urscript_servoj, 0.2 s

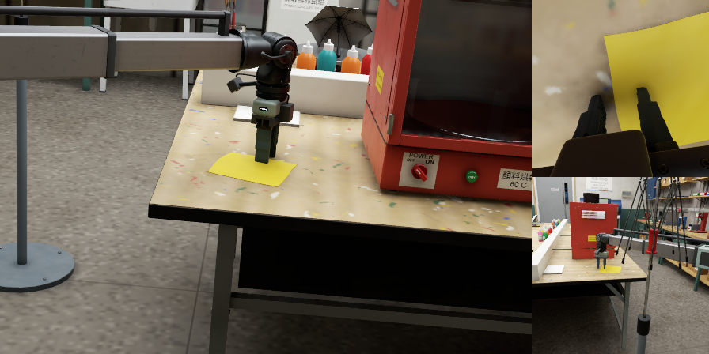R joints -81 88 263 250 0 -89 53, 216 997 753, 0 -1 -100, 46 -89 1, 37. Camera 1351 -197 1285, -65 69 -33, 70 71 9
servoj([-1.4067, 1.5420, 0.263, 0.250, -0.0026, -1.5476, 0.9283])
rq_move(155)

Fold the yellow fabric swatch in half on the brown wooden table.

servoj([-1.4064, 1.5401, 0.262, 0.250, -0.0012, -1.5444, 0.9280])
rq_move(255)
